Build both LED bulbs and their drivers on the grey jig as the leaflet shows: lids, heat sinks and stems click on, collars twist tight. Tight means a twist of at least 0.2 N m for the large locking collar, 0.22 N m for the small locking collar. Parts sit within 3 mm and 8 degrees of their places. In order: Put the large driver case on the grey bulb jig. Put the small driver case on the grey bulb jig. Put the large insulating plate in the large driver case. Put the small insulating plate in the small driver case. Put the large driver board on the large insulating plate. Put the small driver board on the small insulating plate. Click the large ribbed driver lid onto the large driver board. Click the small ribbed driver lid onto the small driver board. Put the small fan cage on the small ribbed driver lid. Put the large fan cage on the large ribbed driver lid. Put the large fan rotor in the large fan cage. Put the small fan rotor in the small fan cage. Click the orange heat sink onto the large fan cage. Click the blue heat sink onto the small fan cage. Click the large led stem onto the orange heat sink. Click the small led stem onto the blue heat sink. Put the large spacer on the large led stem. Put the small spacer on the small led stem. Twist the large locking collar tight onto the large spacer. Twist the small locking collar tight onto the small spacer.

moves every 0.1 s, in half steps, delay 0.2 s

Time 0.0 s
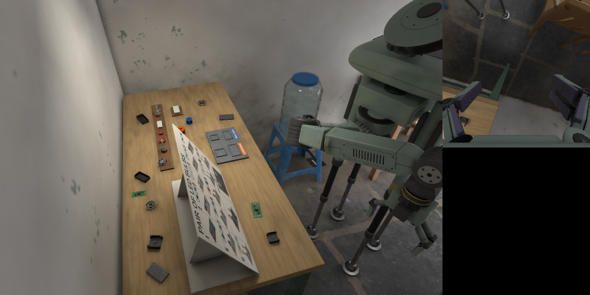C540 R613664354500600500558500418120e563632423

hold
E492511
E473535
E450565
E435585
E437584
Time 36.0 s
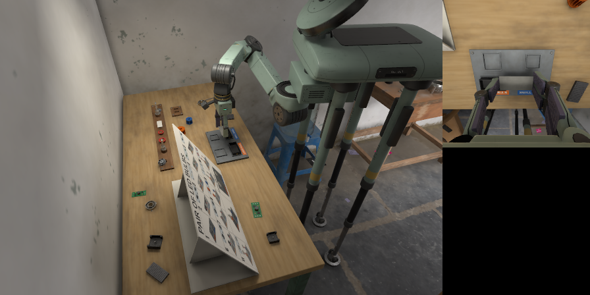C540 R502670478499600501474499596062e529620563

R518516478
R506514492
R502508498
hold
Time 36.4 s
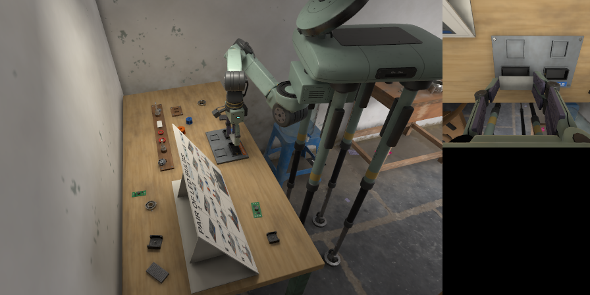C540 R511671468500600500474500596062e519620557

hold
hold
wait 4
R498516500
R496532500
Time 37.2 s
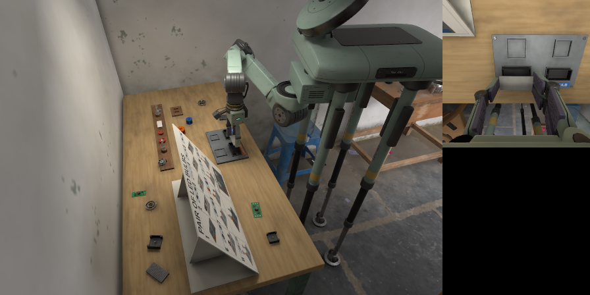C540 R511672468500600500474500596062e519621557

R498536500
R500528500
R500518500
R500512500
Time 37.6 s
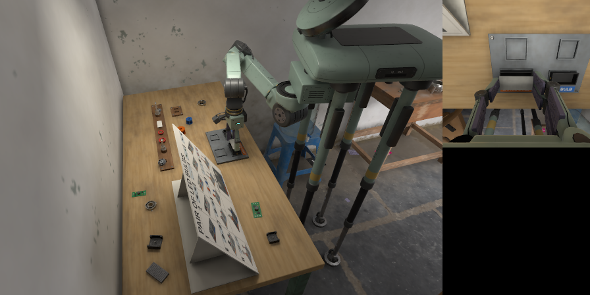C540 R511678468500600500473500596062e518622558

R500508500
R500504500500500500515
hold
hold
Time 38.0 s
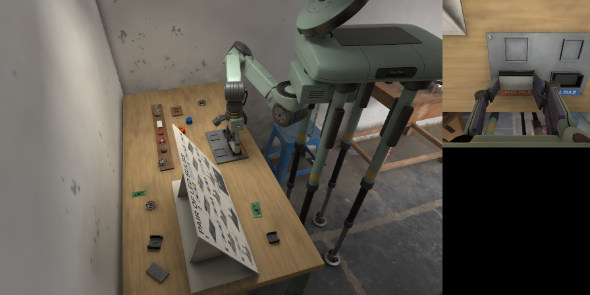C540 R511681468500600500474500596062e518623558

hold
hold
hold
hold
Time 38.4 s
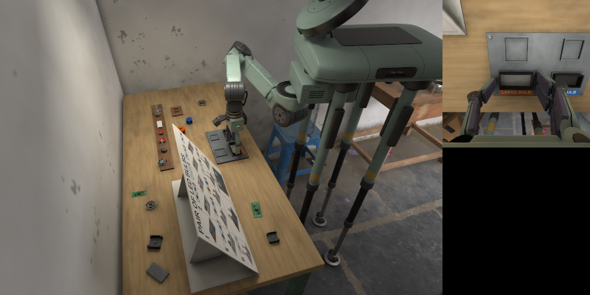C540 R511681468500600500473500596077e518623558

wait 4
R488490506
R474480513
R443476531
R415478546500500500487
R397484556
R387486562
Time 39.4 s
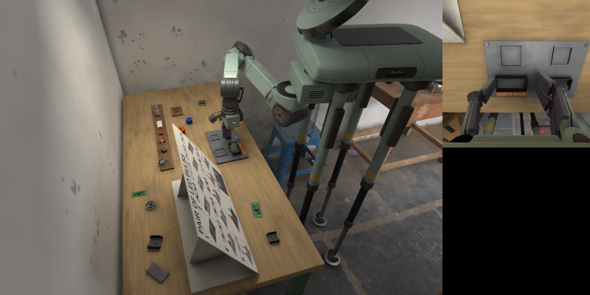C540 R507678470500600500473500596077e520625560

R385490564
R383492564e490524502
R381492564
R381494564
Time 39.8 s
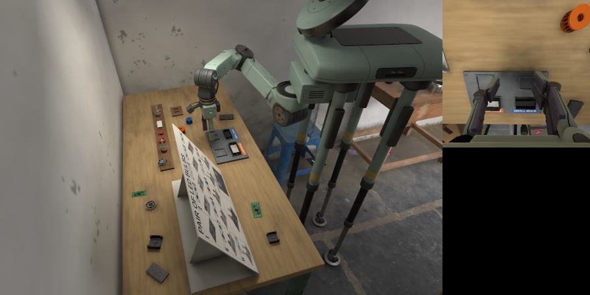C540 R482674483501600500473501596064e521630563

R381494564e478496484
R383496562e480474476
R381496564
R381498564
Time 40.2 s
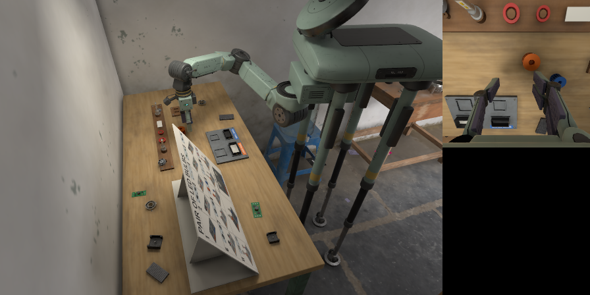C540 R458673496501600499474501596064e517633561

R387500560
R401504552
R427506539
R451510525
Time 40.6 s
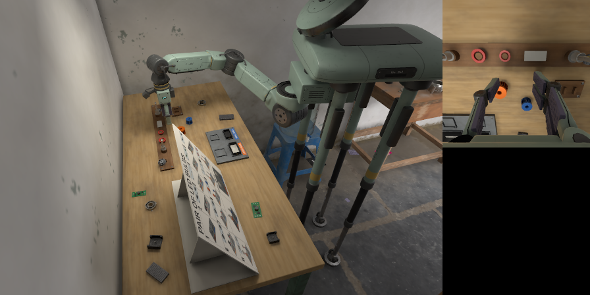C540 R434672509501600499474501596064e510631554

R476512510
R490512502
R498508500
R500506500
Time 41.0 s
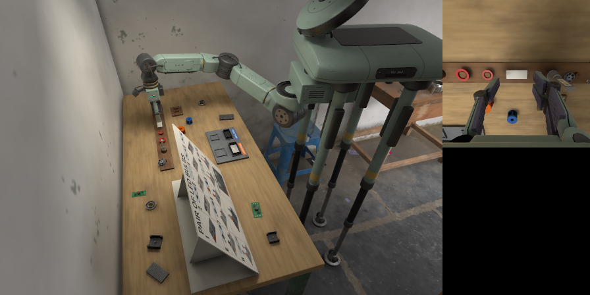C540 R424674515501600500474501596064e504633549

hold
hold
hold
R502514500
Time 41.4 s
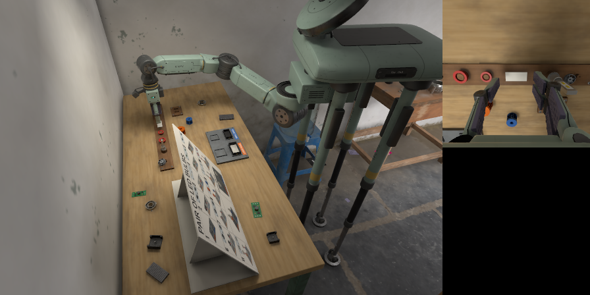C540 R423676515500600500474500596064e504633550

R502528500
R500536500
R500532500
R500524500
R500514500
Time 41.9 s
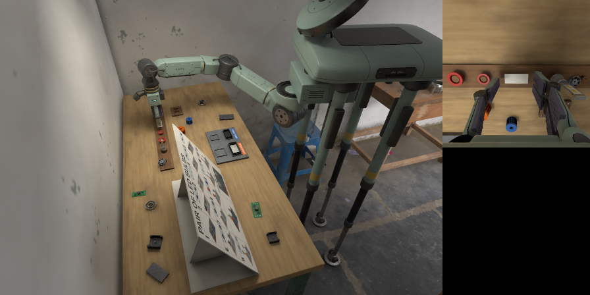C540 R423679515500600500473500596064e505635551

R500508500
hold
hold
R500500500500500500482
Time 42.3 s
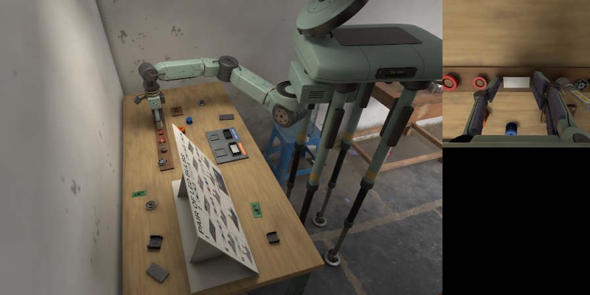C540 R423684515500600500473500596064e505637551

hold
hold
hold
hold
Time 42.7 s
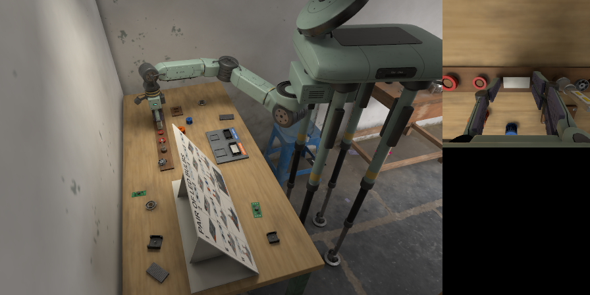C540 R423684515500600500473500596058e505637552

hold
R500500500500500500495
hold
hold
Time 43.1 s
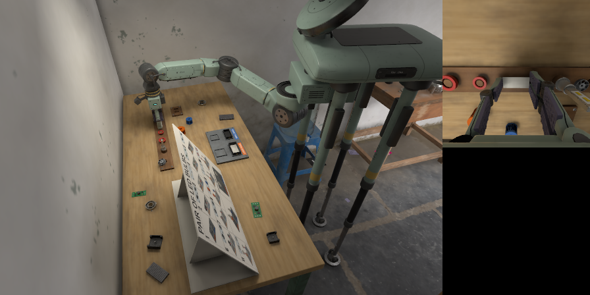C540 R423684515500600500473500596050e505637552

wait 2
R506486500
R516470496
R544462489
R574466480
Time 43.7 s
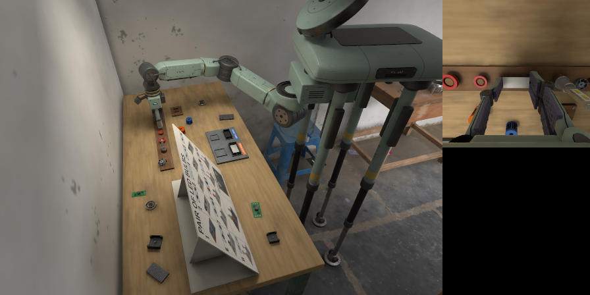C540 R424682515500600500473500596050e505637552

R601472472
R615476468
R621478466
R625482467
